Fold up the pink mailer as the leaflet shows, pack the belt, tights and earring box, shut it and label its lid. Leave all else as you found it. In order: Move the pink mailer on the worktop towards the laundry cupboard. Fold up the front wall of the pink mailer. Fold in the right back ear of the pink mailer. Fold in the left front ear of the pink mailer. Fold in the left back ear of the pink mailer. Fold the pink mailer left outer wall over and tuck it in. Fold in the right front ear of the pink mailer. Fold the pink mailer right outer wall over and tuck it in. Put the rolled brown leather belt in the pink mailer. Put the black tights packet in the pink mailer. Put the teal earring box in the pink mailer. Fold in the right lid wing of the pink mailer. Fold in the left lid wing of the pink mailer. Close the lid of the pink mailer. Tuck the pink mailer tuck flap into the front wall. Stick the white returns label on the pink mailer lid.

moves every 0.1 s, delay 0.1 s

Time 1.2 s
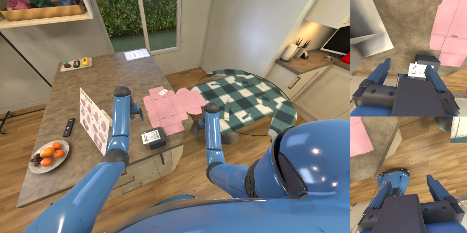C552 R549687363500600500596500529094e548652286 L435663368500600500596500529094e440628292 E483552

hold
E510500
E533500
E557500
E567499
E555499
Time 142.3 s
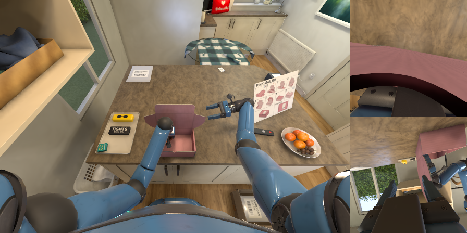C552 R551655379406535501499500400070e577628304 L487688353500597524600500500066e457652269 E500552

L499514499
L500506500500500500510
L500502500500500500508
hold
hold
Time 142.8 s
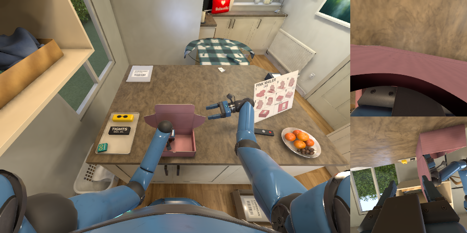C552 R551655379406535501499500400070e577628304 L487693353500597524600500500066e456652267 E500552

hold
hold
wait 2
L500487500
L499474500
L499470499
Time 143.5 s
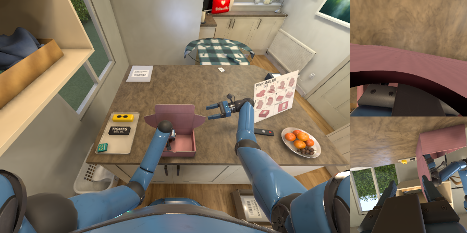C552 R551655379406535501499500400070e577628304 L487691353500597524600500500074e456652267 E500552

L499469499
L496461499
L489457499500502500497
L472469496501509500497
L456485493502516501500
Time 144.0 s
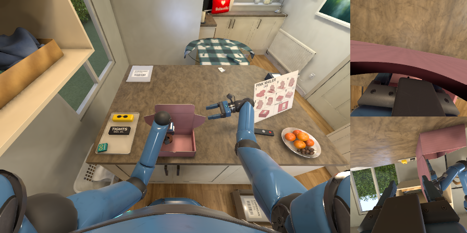C552 R551655379406534501499500400070e577628304 L485671353501597525600500498074e457651272 E500552

L447495491502523501500
L445498491503528502500
L446499491504529503500
L448500491504529504500
L448499491505529506500
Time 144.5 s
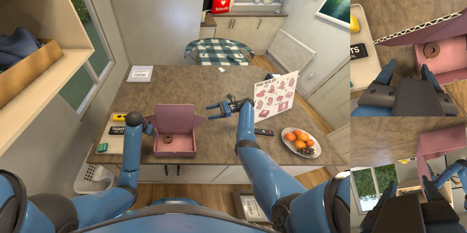C552 R551655379406535501499500400070e577628304 L455667348511595528587504451071e446654264 E500552

L448499492506528507500
L447500494506528508500
L447502498506528509500
L452506511503528509500
L457511524498529509500
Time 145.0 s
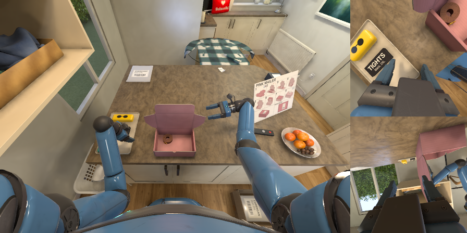C552 R551655379406535501499500400070e577628304 L426667346515594531548520415071e438653265 E500552

L462514534494530509500
L466515539492529507500
L471514536489519503500
L474512531487509500500
L479509525488505499500
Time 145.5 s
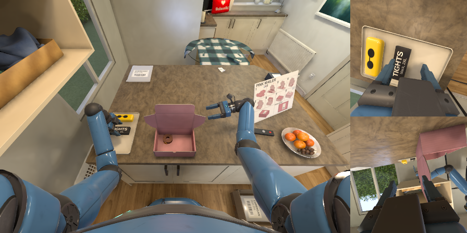C552 R551655378406535501499500400070e577628303 L407675363516598509503509400071e426641290 E500552

L489504514493502500500
L497500504
L501499500
hold
hold
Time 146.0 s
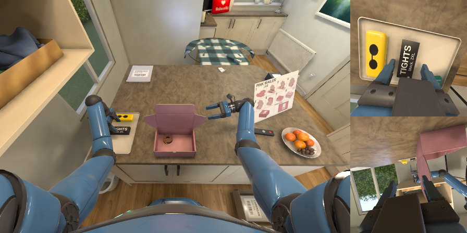C552 R551655379406535501499500400070e577628304 L403677368517598500500500400071e423636296 E500552

L499517500500501500500
L498533500
L498534500
L499526500
L500518499
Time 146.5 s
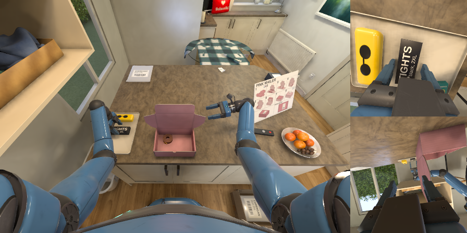C552 R551655378406535501499500400070e577628304 L402689369517598499499500400071e423637295 E500552

L501511499
hold
L500501500
L500500500500500500477
hold
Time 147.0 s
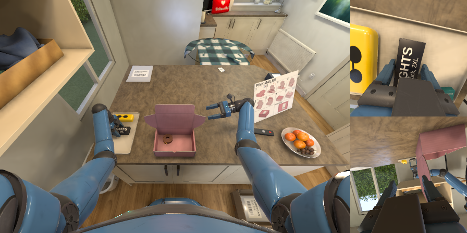C552 R551655379406535501499500400070e577628304 L402693368517599500499500400071e423637295 E500552

hold
hold
hold
hold
L500498500
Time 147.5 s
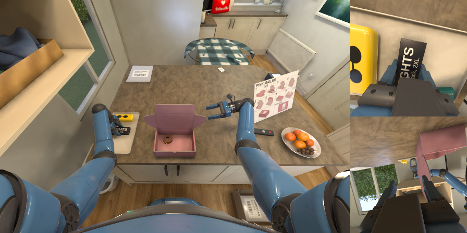C552 R551655379406535501499500400070e577628304 L402693368517599500499500400057e423637295 E500552

L500490500
L500479500
L500467500
L500461499
L500474499
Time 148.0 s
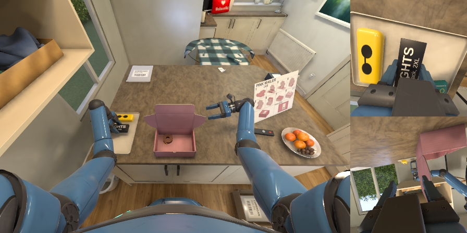C552 R551655379406535501499500400070e577628304 L402680368517599500499500400057e423636296 E500552

L500491500
hold
hold
L506487493508499501500
L512473486516497503500
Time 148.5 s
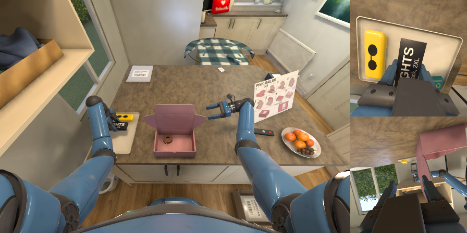C552 R551655378406535501499500400070e577628303 L403676367517599504499505400057e424638293 E500552

L521475475517497503500
L530484466514498502500
L535491461510499501500
L536494461508499499500
L540496467505499498500
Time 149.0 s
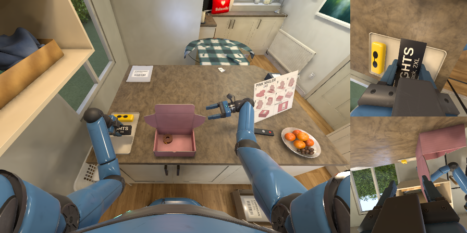C551 R551655379406534501499500400070e577628304 L418667351512595529503529404057e436652269 E500552

L544497474502500497500
L549498483500501496500
L552500490499501495500
L553500493498501495500
L553500494497501495500
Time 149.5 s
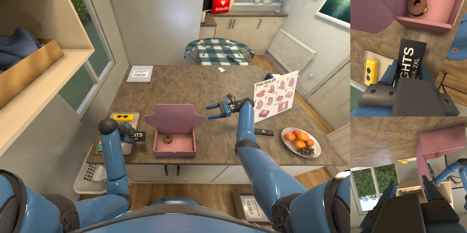C552 R551655379406535501499500400070e577628304 L445666342518594530505530405057e443655257 E500552

L553500495497501495500
L553500495497501496500
L553500495496502496500
L554500495495502496500
L553500494495501497500
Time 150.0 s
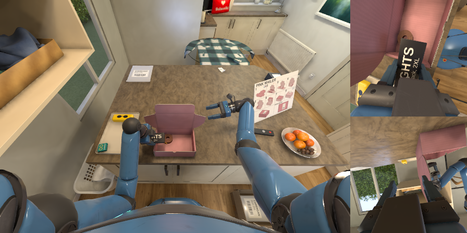C552 R551655379406535501499500400070e577628304 L471667339525594524505524403057e447655258 E500552

L553500494496501498500
L553501495496502499500
L553504495494502500500
L542516496491502503500
L526533497488502507500
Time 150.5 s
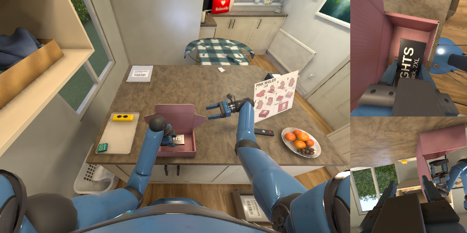C552 R551655379406535501499500400070e577628304 L499668336526596514502514401057e454653264 E500552

L513543499489502507500
L504544500493501504500
L500537500
L499528499
L500517499500500500500
